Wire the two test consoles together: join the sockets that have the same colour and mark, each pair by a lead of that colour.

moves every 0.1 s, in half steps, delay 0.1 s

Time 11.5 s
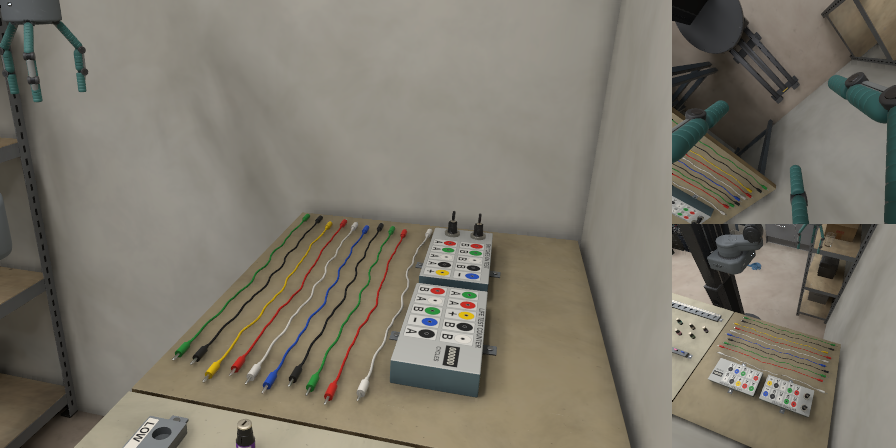C521 R356545542500600500403500526128e355464483

hold
B501500497
B504500488
B509500477
B514500466
B518501455
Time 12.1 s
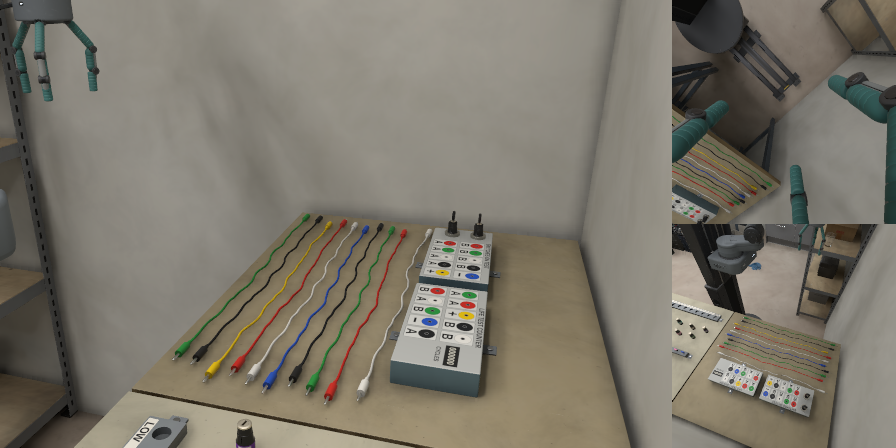C521 R363545544500600500405500531128e358464485

B521502445
B524502438
B527503432
B529506427
B530508423
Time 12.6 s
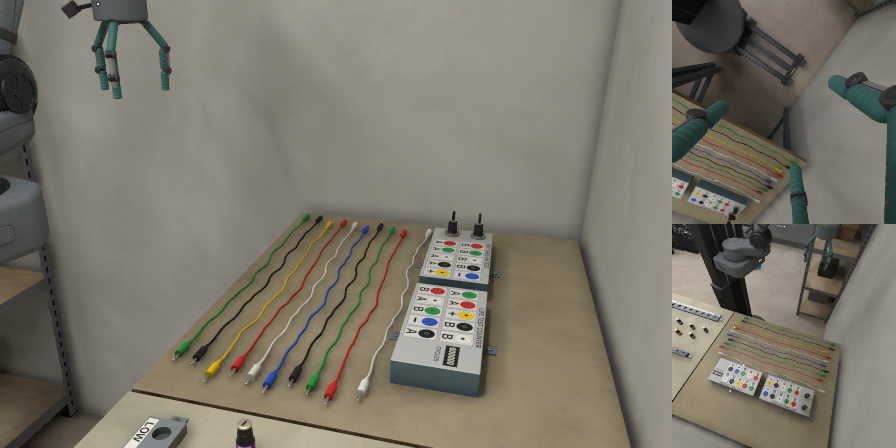C521 R398545553499600500414500552128e378464496

B531510422
B530511423
B528512425
B525514429
B522514435
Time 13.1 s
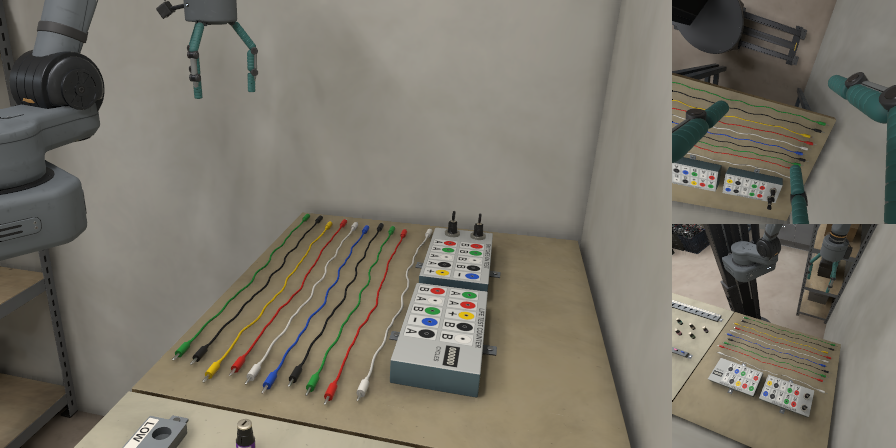C521 R440545555499600500433499574128e405464505

B519512442
B515511450
B511510460
B508507471
B505504483
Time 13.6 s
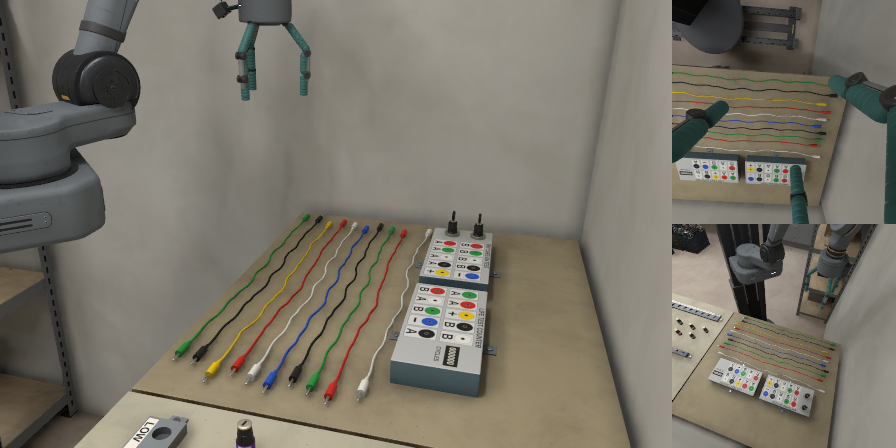C521 R464545550499600500448499586128e422464508

B502502493
B504504493
B509509484
B515515471
B520521459
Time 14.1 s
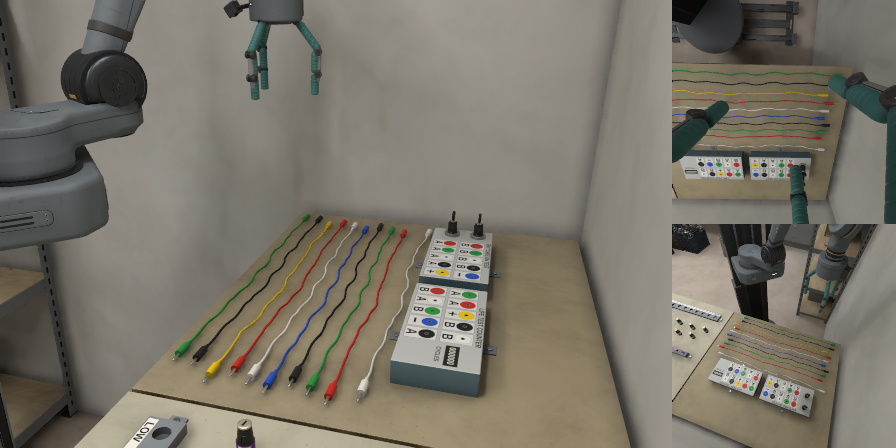C521 R470544548500600500453499588128e426464509

B525528449
B529533441
B531539435
B531544429
B531549425
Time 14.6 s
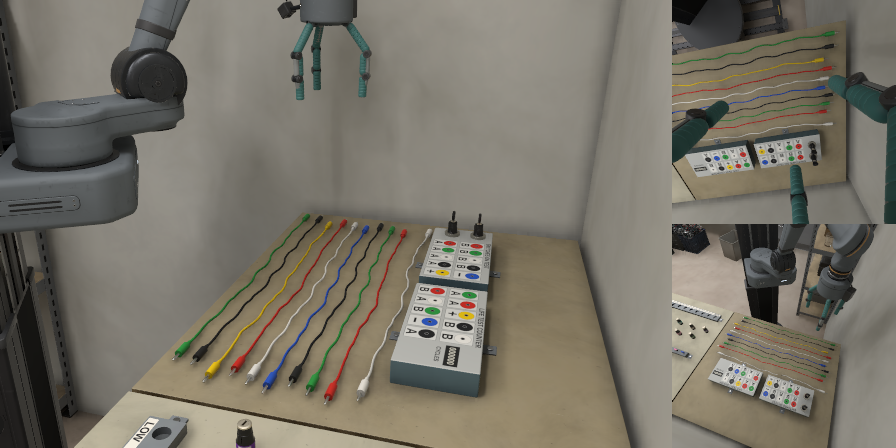C521 R495545548499600500473499596128e443464518

B529552423
B526553423
B522553424
B517551428
B513548434
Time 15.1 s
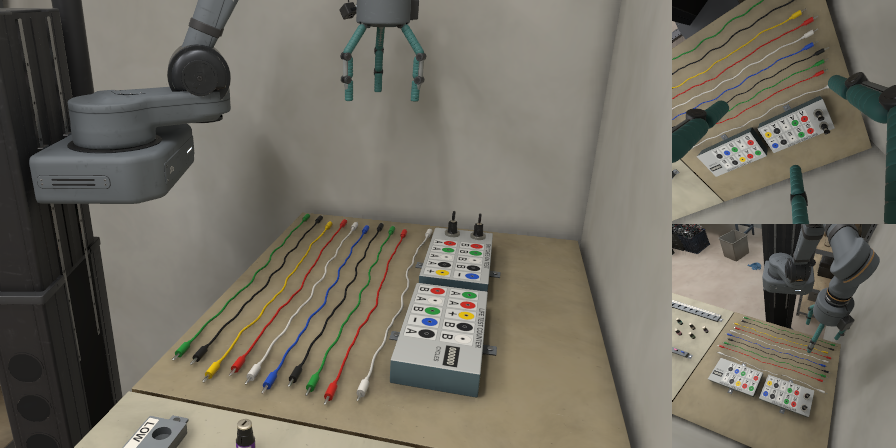C521 R521545543499600501502500600128e462464528

B510543441
B507537449
B504530458
B502522468
B501514480
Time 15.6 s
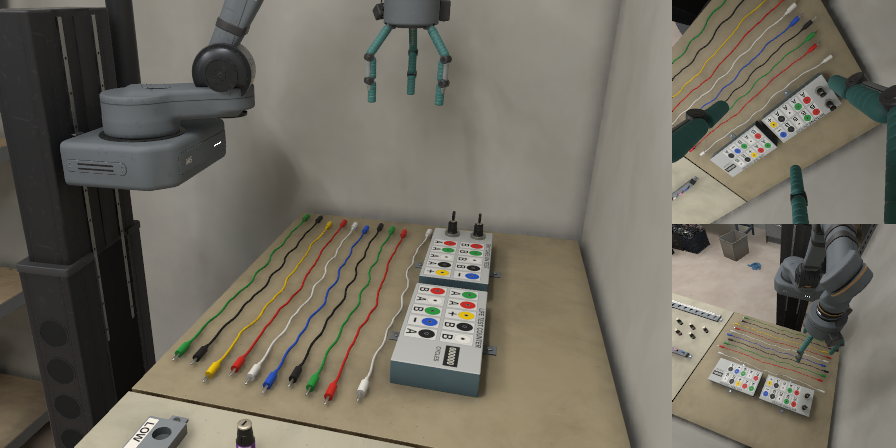C521 R532545537499600501522500598128e473464534

B500506492
hold
hold
hold
hold
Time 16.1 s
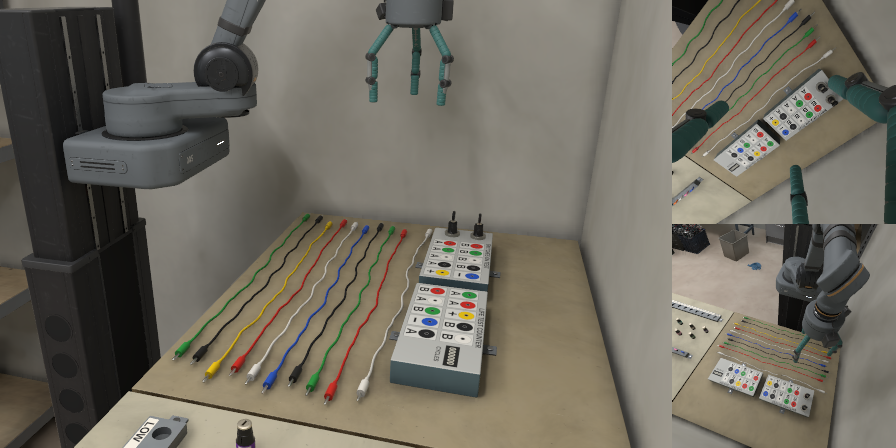C521 R532545535500600500524500597128e474464535

hold
hold
hold
E507501
E529502
E561505
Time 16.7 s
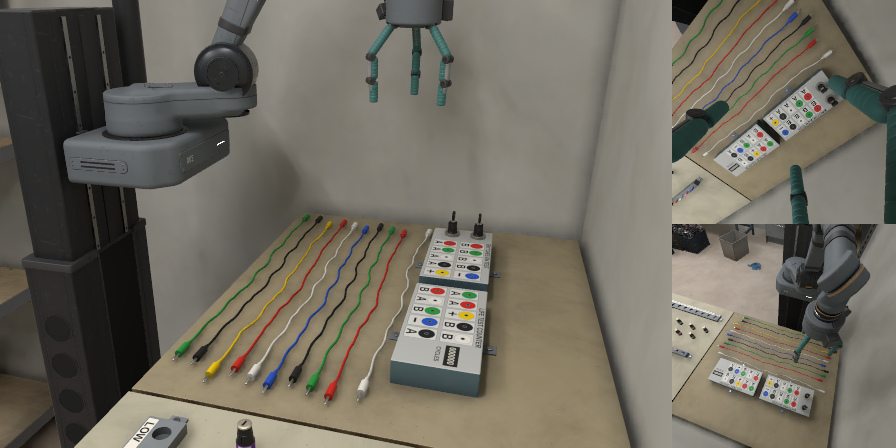C521 R532545535500600500524500597128e474464535

E592507
E611508
E613508
E596507
E563505
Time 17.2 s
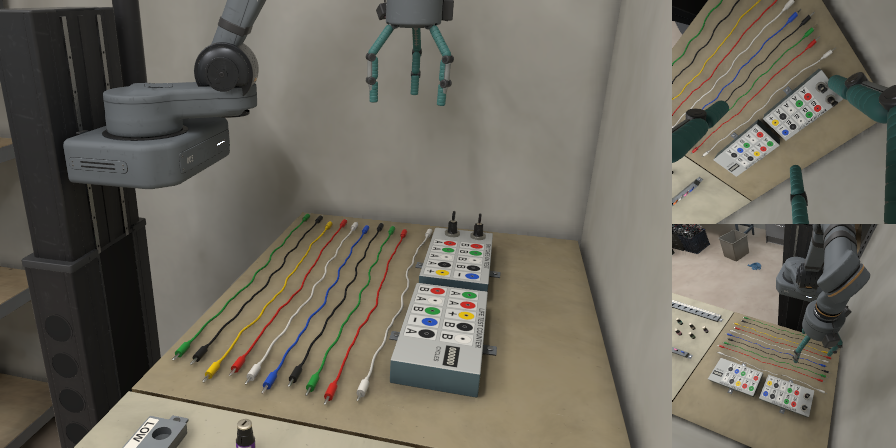C521 R532545535500600500524500597128e474464535

hold
hold
hold
hold
hold
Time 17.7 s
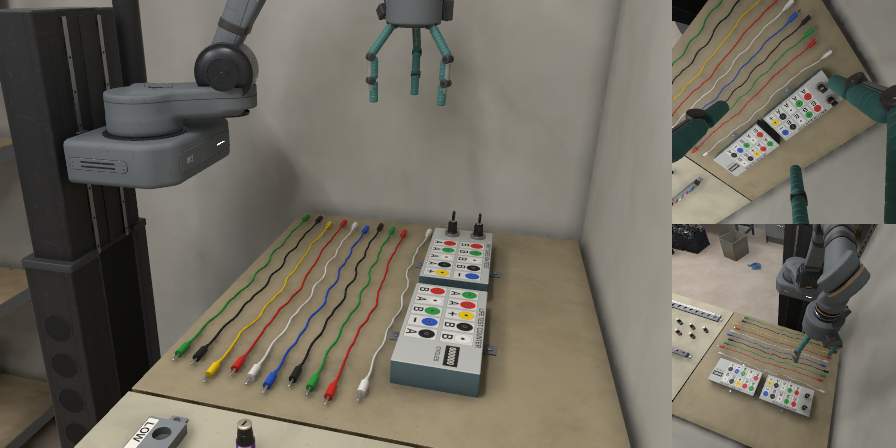C521 R532545535500600500524500597128e474464535

hold
R503506505505502497460
R504512511514506492460
R509522518525512487460
R514528527535518481460
R518536534542522477460
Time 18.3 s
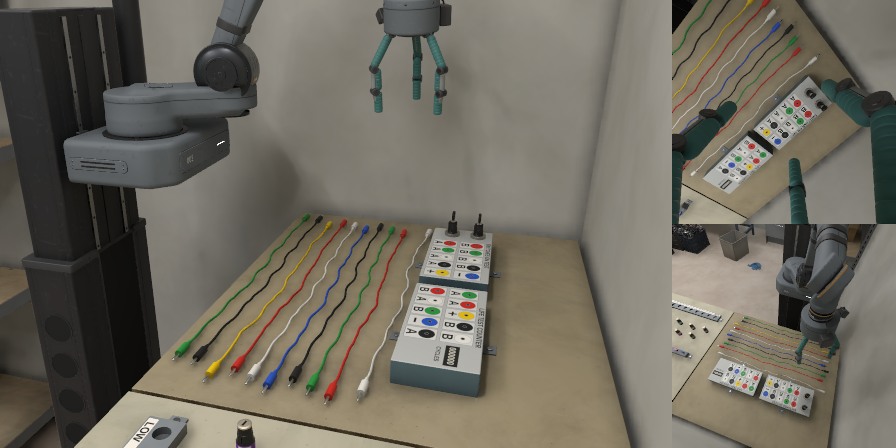C521 R534549539507599514530485594109e472463533

R519538535546524475460
R519538535545524473460
R518538534545524473460
R517540532546524475460e521512480
R517540532546524475460e543524479
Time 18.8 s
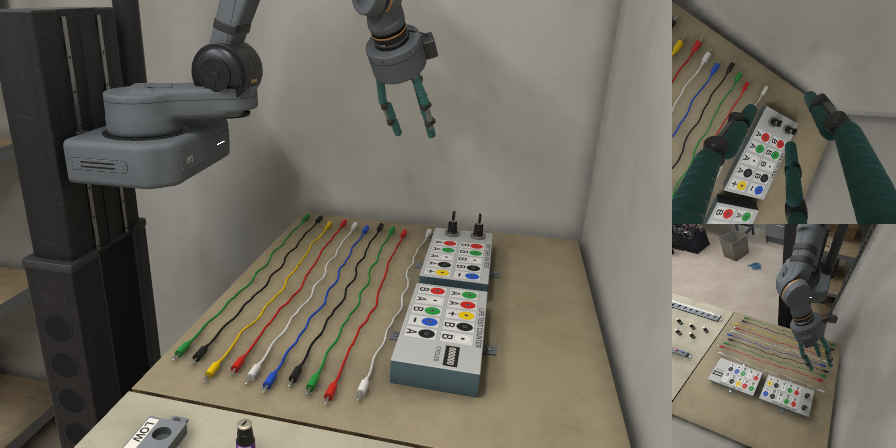C521 R539559549535581547540441571063e468462527

R518538534543524474465e557536470
R518536529539522476500e560554468
R512528521529516482500e549552473
R508518514519512489500e531538481
hold
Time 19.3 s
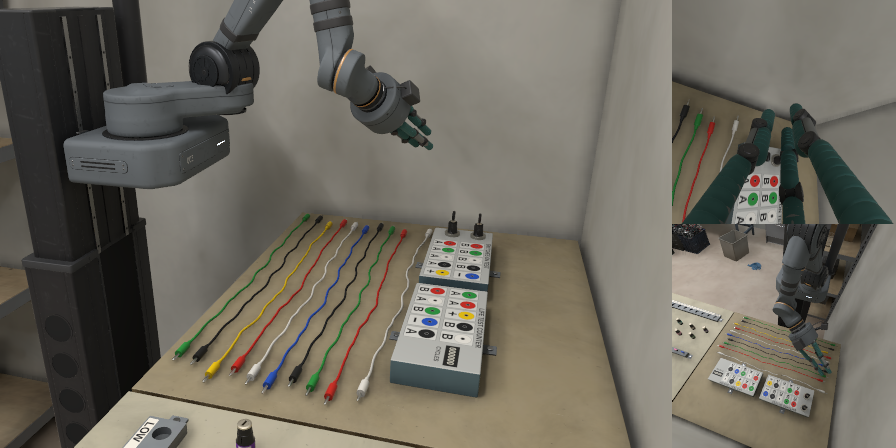C521 R543568556559552562536415538024e482473520

hold
R498500501500500500500
hold
hold
hold
R500504500
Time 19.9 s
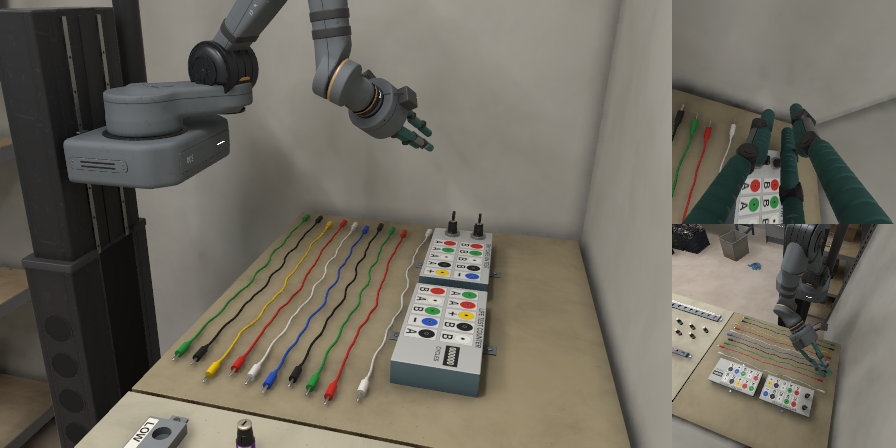C521 R543569556561550562535413536024e483475519

R500514500e500516500
R502528499e498528501
R500538500e500538500
R500546500e507544496
R500546500e507544496
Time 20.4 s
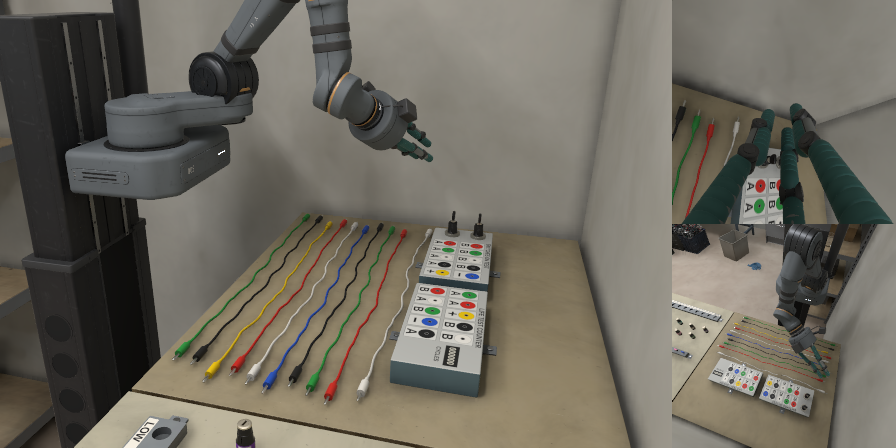C521 R543576556561550562535413536024e484481519

R500540500e502540499
R500538500e500538500
R500540500e500540500
R500540500e498542501
R500540500e498542501
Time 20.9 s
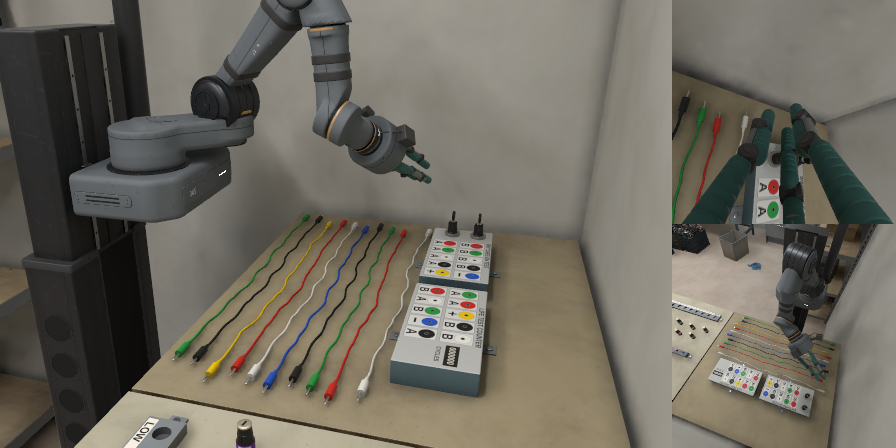C521 R543587556561550562535413536024e485492518

R500542500e500542500
R500542500e500544500
R500542500e498542501
R500540500e498542501
R500542500e500544500
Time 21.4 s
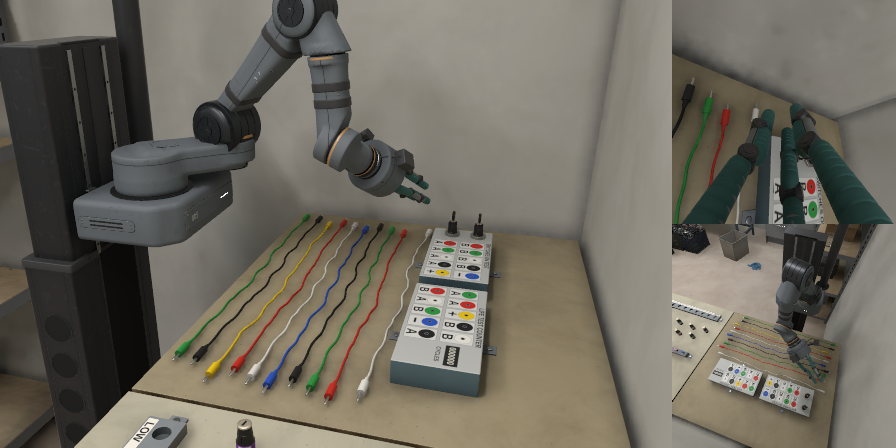C521 R543599556561550562535413536024e485504518

R500544500e500544500
R500544500e500544500
R500542500e500544500
R500540500e498542501
R500534500e493538504
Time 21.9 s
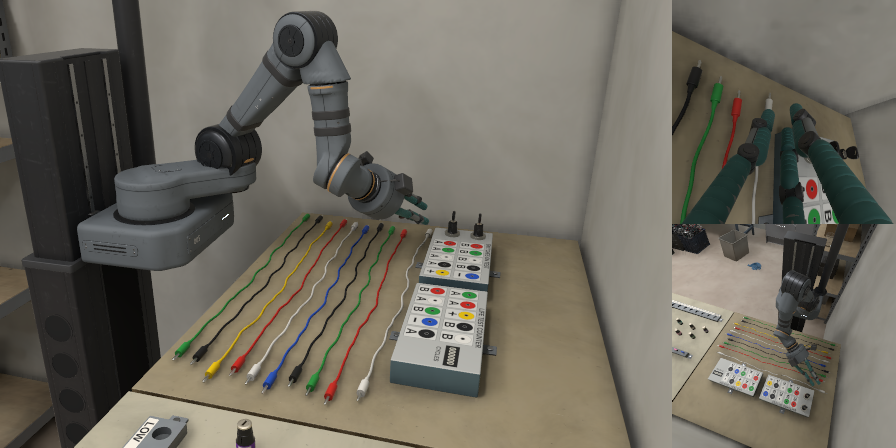C521 R543611556561550562535413536024e485516518

R500524500e491528505
R498512501e495514503
R498504501
R500502500
hold
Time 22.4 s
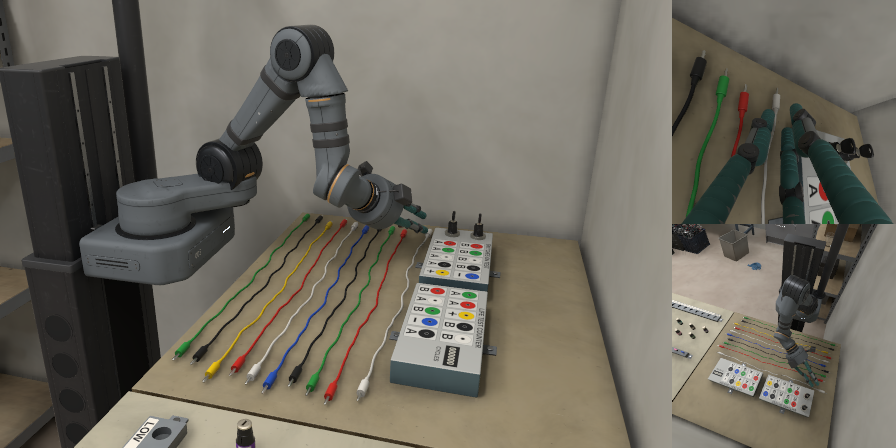C521 R543615556561550562535413536024e483522519

hold
R501502502
R506504510
R515508521e505512523
R525512538500498500500
R532518549
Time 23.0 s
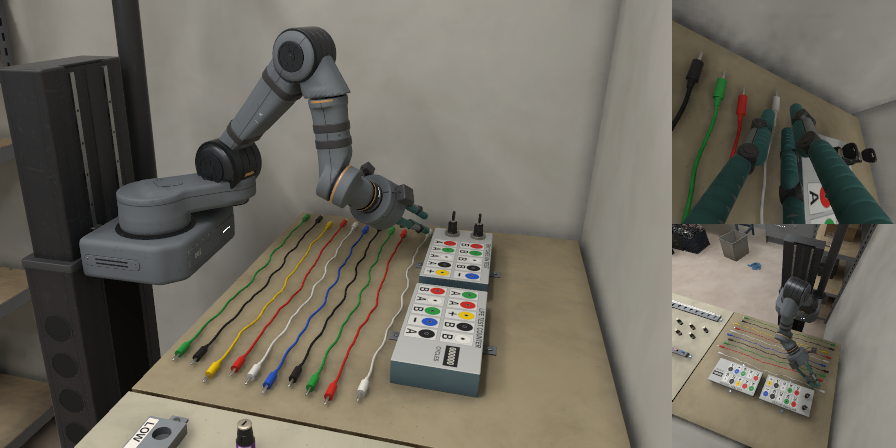C521 R545616558560550562535413536024e484523521

R528522542
R518524526500500500500
R507520512
R502516503502500499476
R500510500
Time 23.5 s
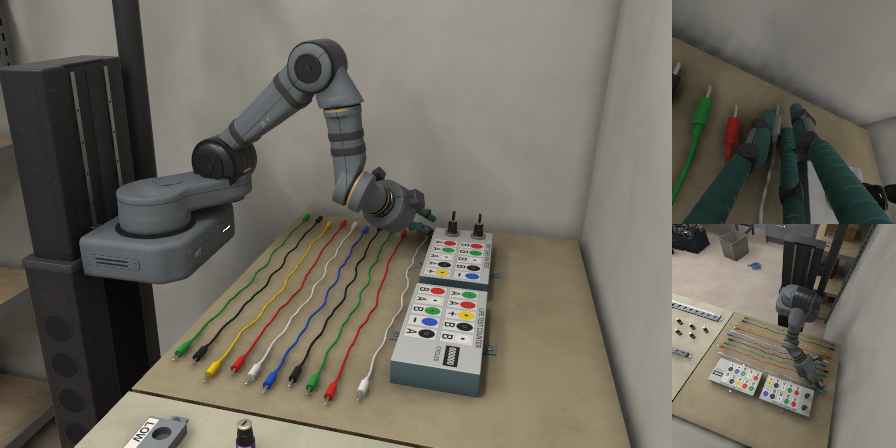C521 R551622567559550563535413536024e490528527

hold
R499504503498500501500
hold
hold
hold
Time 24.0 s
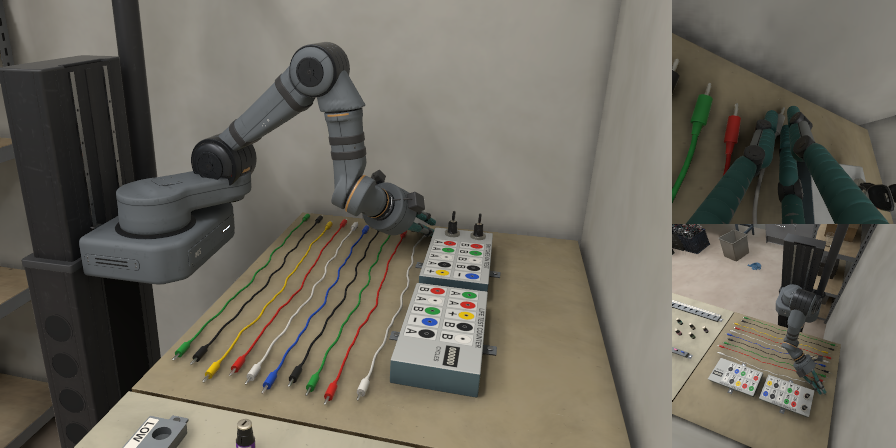C521 R551622567560549563534413536015e491529527

hold
hold
hold
R491500505
R485498507
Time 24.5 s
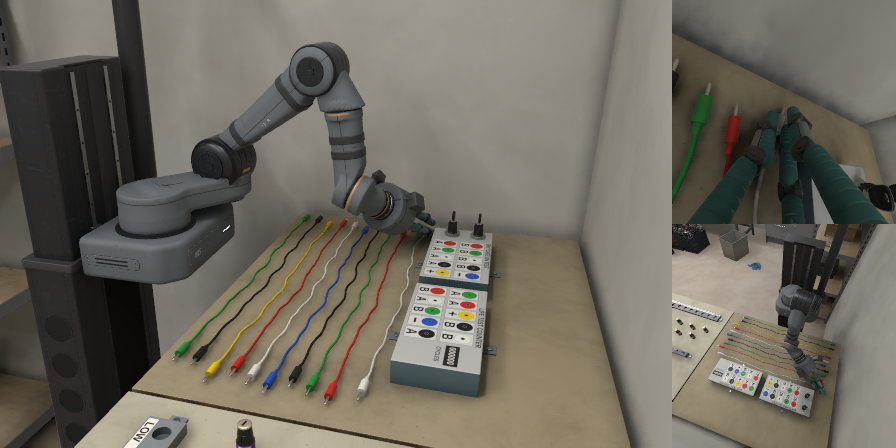C521 R551622567560549563534413536014e490529527

R483500506
R486502504500500500510
R492502502500500500508
hold
hold
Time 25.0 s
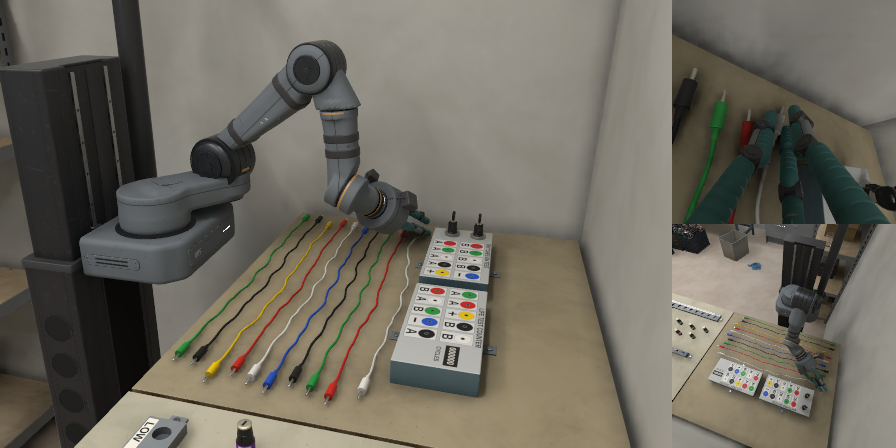C521 R547622569560549563534413536021e489529528

R500500500
R499492498
R498484492500498500492
R488478477500492500500
R479476461500486500500
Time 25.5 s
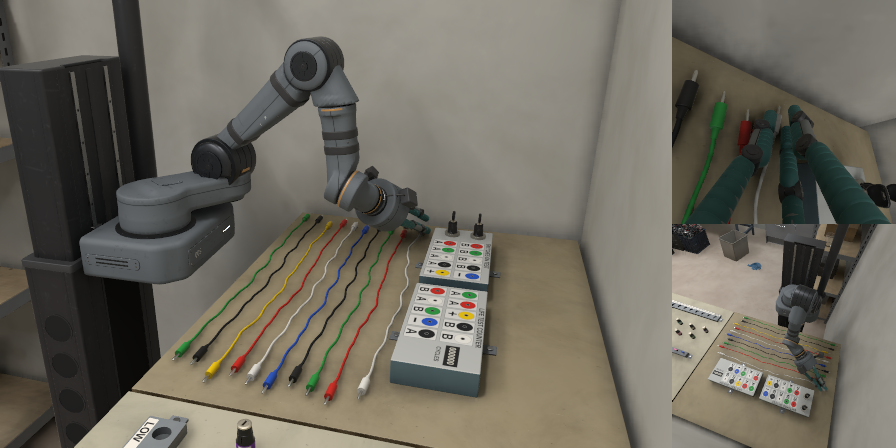C521 R547620568559550564534413536015e488527527

R473480451500482500500
R473486451500480500500
R479492461500484500500
R487496475503488501500
R494498490
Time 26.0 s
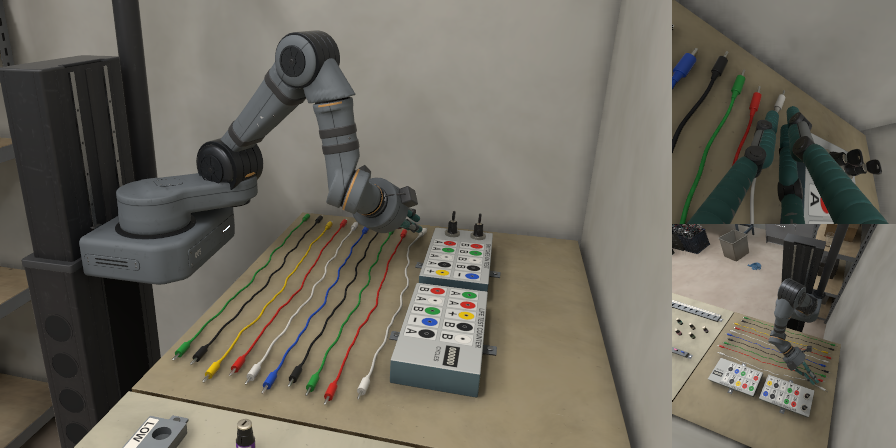C521 R540616556549550571528413541014e485524515

R498500497500498500500
hold
hold
R508504509500498500500
R514512520500494500500
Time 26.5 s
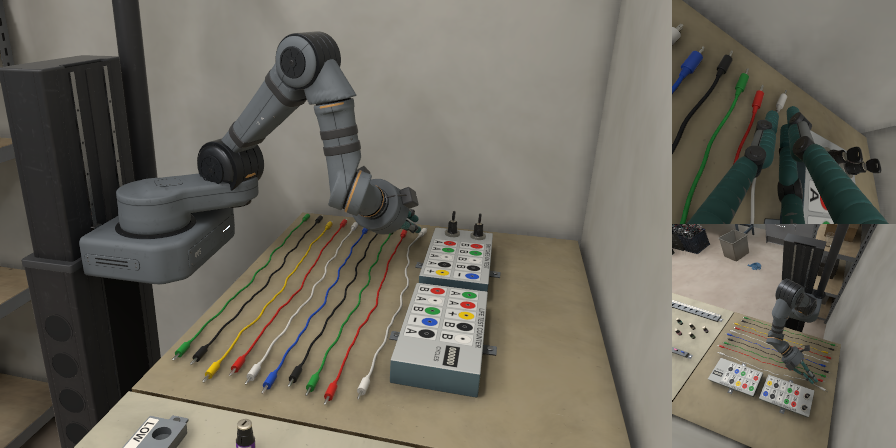C521 R540616555548550573527413541014e486524513

R520520533500488500500
R523526538500486500500
R519524531500490500500
R511518519
R507510512
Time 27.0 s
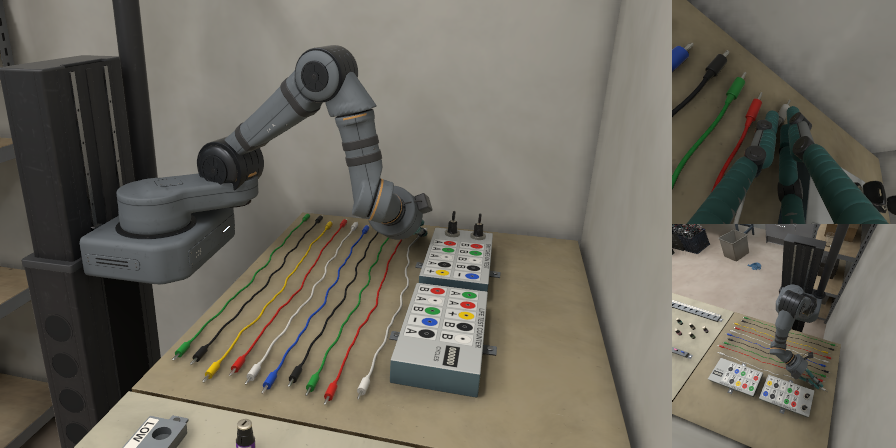C521 R545621564540550577523413544014e494530516

R506506510
R504508507
R502510503500500500486
hold
R501510502
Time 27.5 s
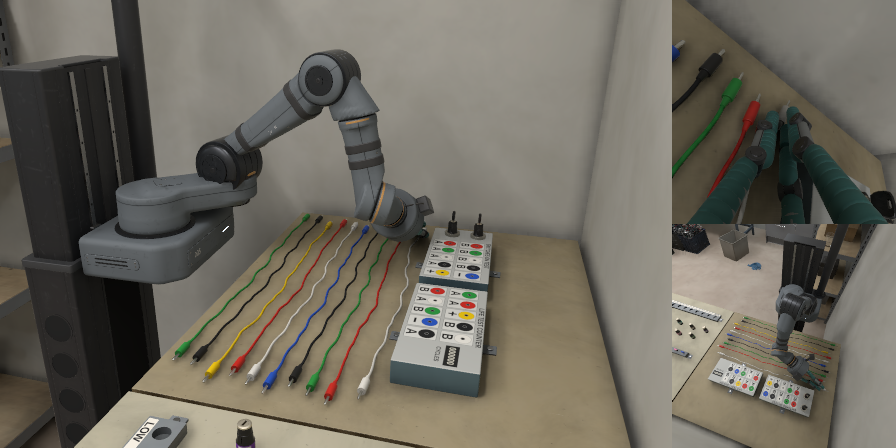C521 R546623565541549577523413543011e495532517

hold
hold
hold
hold
hold
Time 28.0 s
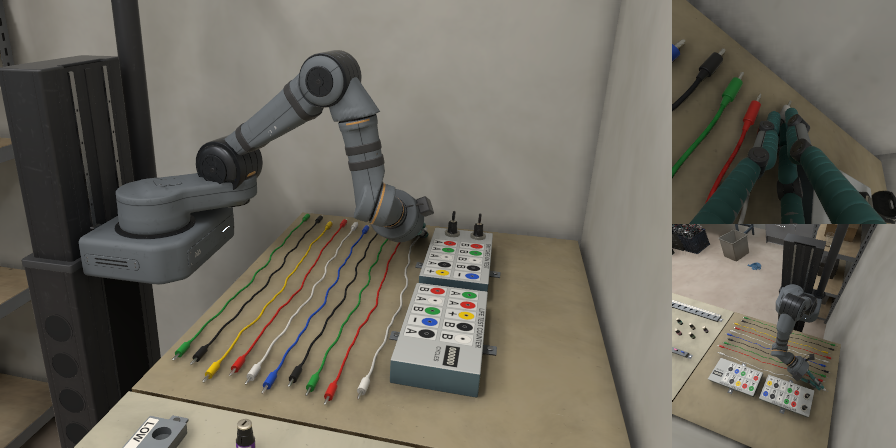C521 R546623565541549577523413543009e496532517

hold
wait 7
R499494503493496500500
R499478503488490496500
R500446500480484491500
R500422496473476486500
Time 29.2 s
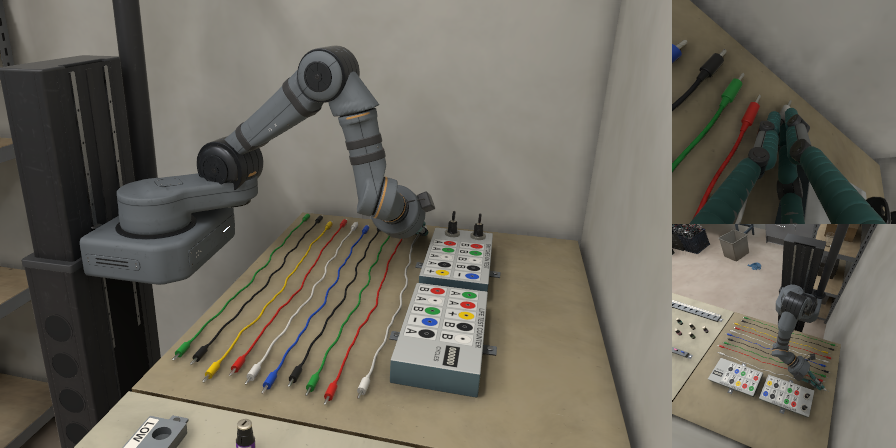C521 R546621566539552576520414548009e494529519

R498416489467470485500
R500422481464468482500
R502432473463466481500
R503440466461466482500
R503452458462466483500
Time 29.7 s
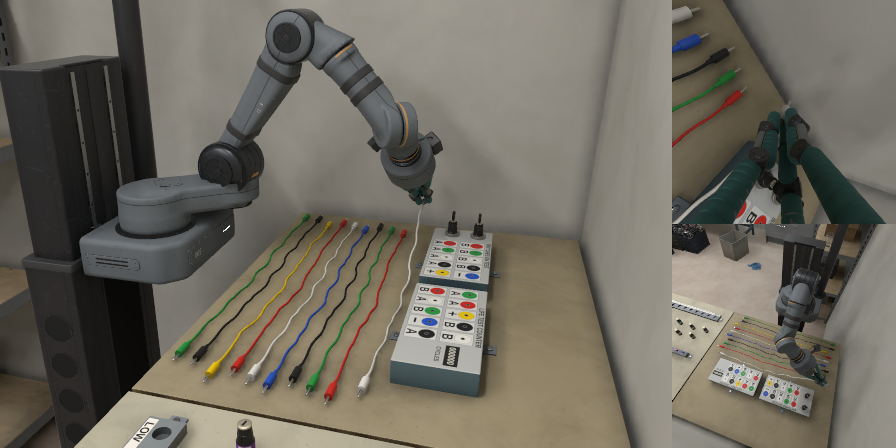C521 R546600562529569566491433574009e479514527

R503460454464466482500
R502468450463466481500
R503472447461466482500
R504478444461466482500
R503480442461466482500
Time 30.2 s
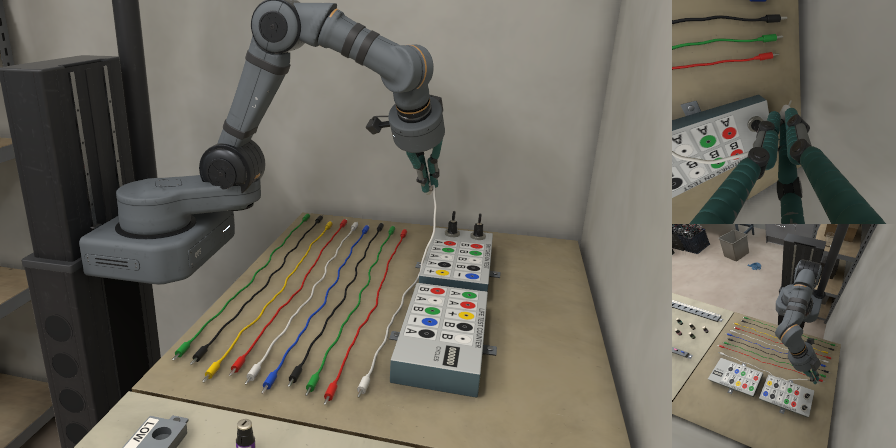C521 R546589549524586546456468584009e473511528

R502482441461468482500
R503480442461468482500
R504480441461466482500
R504484441461466482500
R503490442462468483500
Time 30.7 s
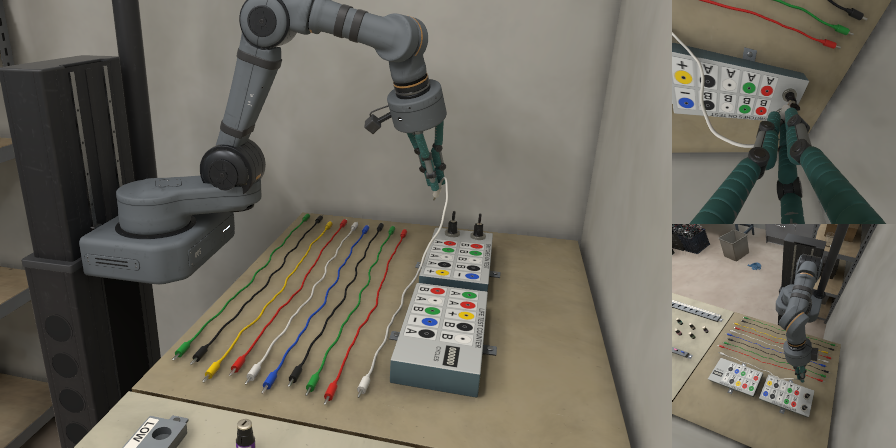C521 R547584533530593521429508570009e468508529

R502500445462468483500
R502520452461466482500
R504542460463468481500
R502562476467474485500
R500574488475480489500
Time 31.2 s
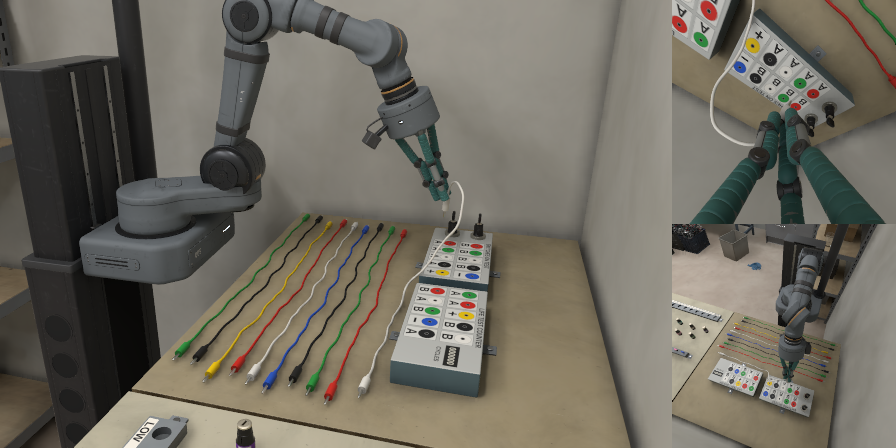C521 R548587519543590499416541536008e460507531

R498560497484486493500
R498540501492494495500
R498520501496498498500
hold
hold
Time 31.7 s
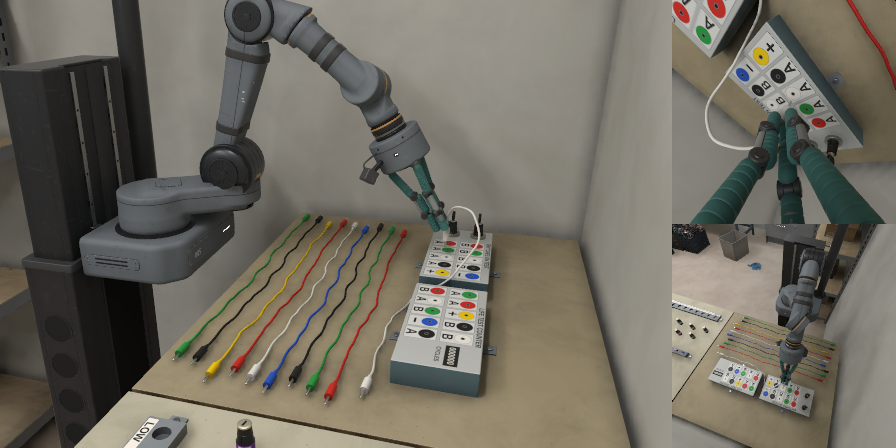C521 R548600517550586492416551519008e461507532

hold
hold
hold
hold
hold
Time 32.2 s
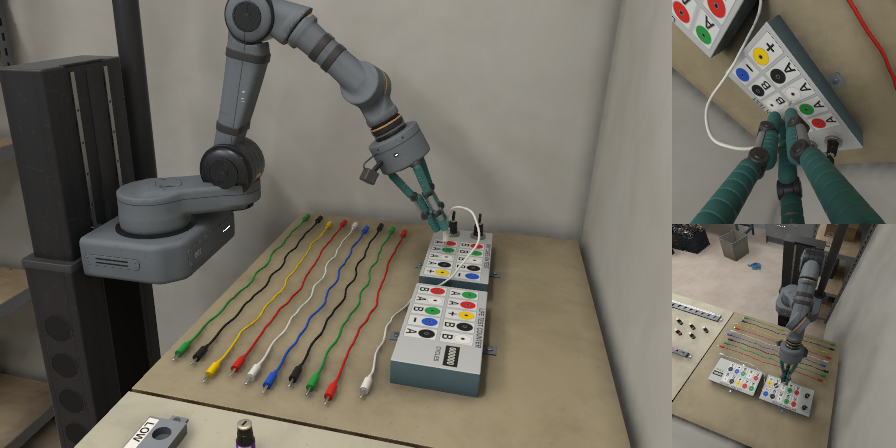C521 R548600517550586492416550519008e461507532

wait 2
R502510499
R504520500
R504524500
R503522501
R500518500
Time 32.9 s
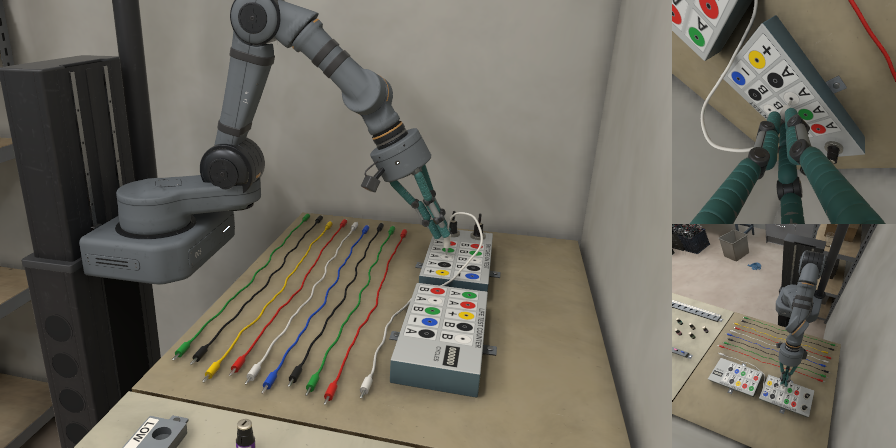C521 R549605517550586492416550519008e464507532

R500514500
hold
hold
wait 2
R500510500
R500518500
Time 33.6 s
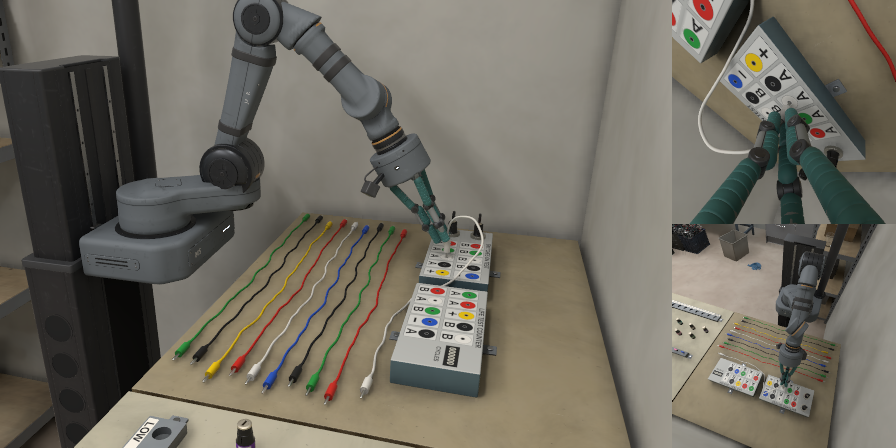C521 R549606517550586492416551519008e465508532

R500526500
R500528500
R498530501
R498534501501500506500
hold
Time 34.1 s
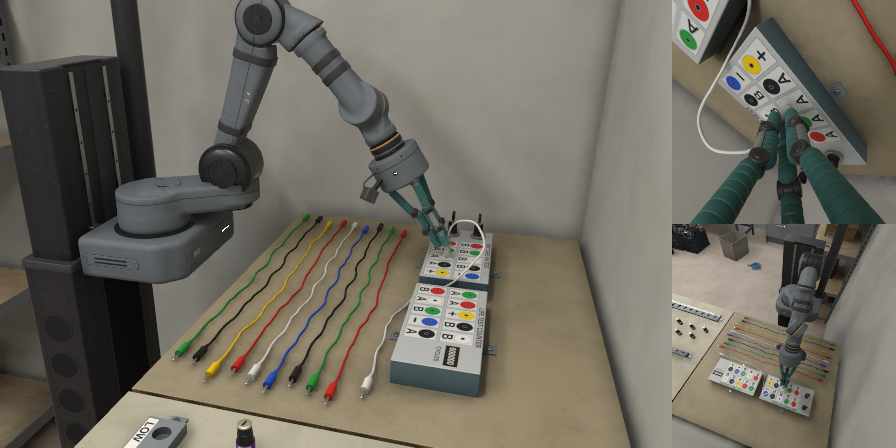C521 R549609517552585491417553519008e467508531

hold
R498520501
R498512501
R498506501e502504508
R498500501
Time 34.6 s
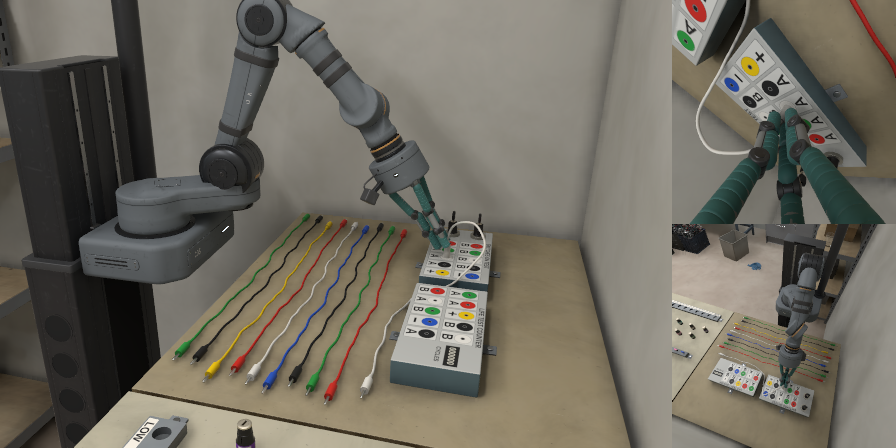C521 R549609517551585492417552519008e467508531

R498498501
hold
hold
hold
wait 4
R498498501500500500510
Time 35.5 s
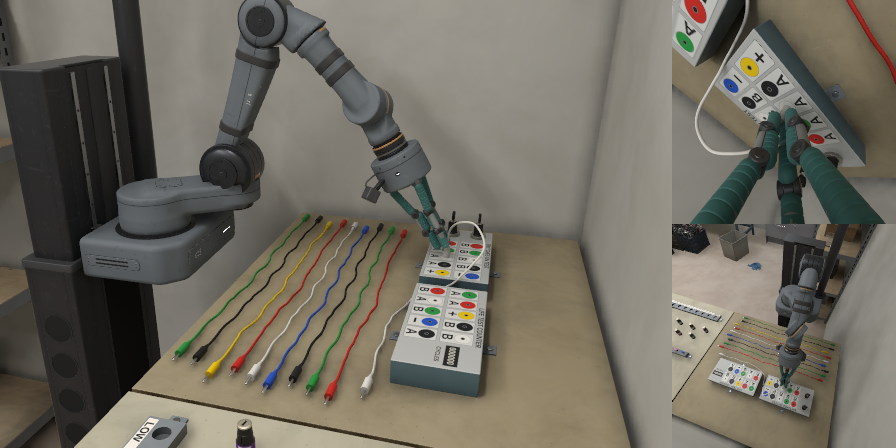C521 R549609517550586492416550519008e467509532

R498498501500500500506
hold
hold
hold
hold
R496488500
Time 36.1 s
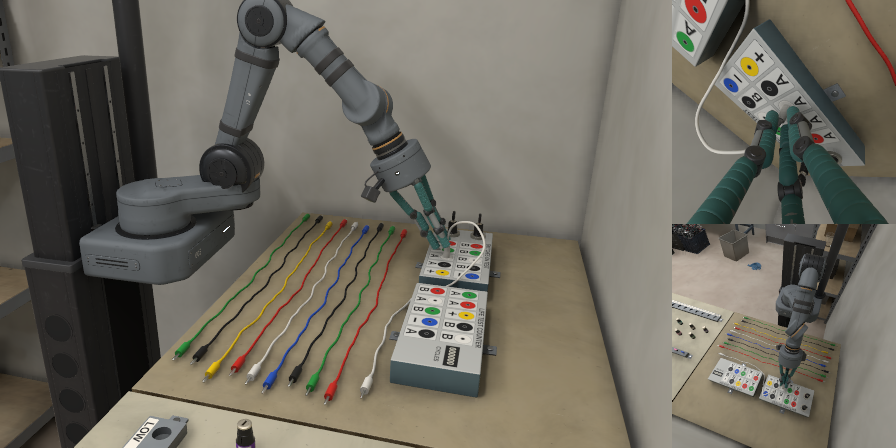C521 R549609517550586492416550519014e467509532

R488474500
R476452498498498504500
R466438490493494509500
R463444466485482518500
R465460442478472530500
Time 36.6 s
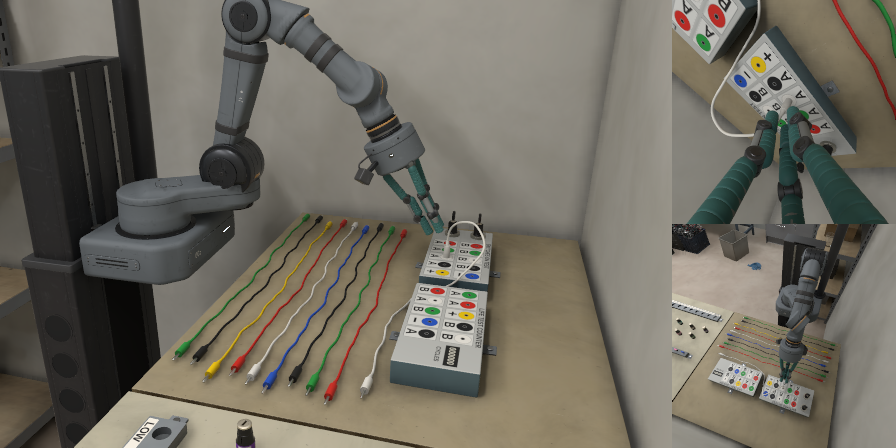C521 R544599516548588491414548516014e458507534

R468472428475468536500
R468478428474468539500
R468482428473468537500
R471486429473468537500
R471490429473466537500
